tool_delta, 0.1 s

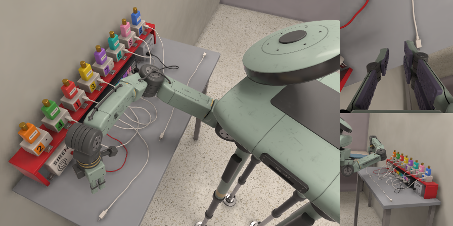R -246 769 291, -12 99 -9, 62 0 -79, 25. Base. Camera 894, 0 80 60, 100 0 0

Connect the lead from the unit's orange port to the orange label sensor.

R492531525496499481526 B500500500
